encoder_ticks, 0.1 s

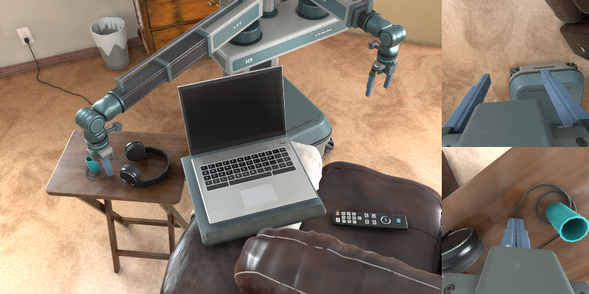R joints 68 173 173 0 -90 6, 331 -863 627, 0 0 -100, -96 -28 0, 0. L joints 0 3 23 0 -90 0, 476 172 628, 0 0 -100, 0 -100 0, 80. Torso joints 377. Camera 1334 -925 1734, -61 29 -74, 48 88 -5
2822,173,173,2049,1028,2111,0,2052,3,23,2048,1023,2044,80,377

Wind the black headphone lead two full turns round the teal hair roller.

2822,173,173,2049,1027,2110,16,2052,3,23,2048,1023,2044,80,377
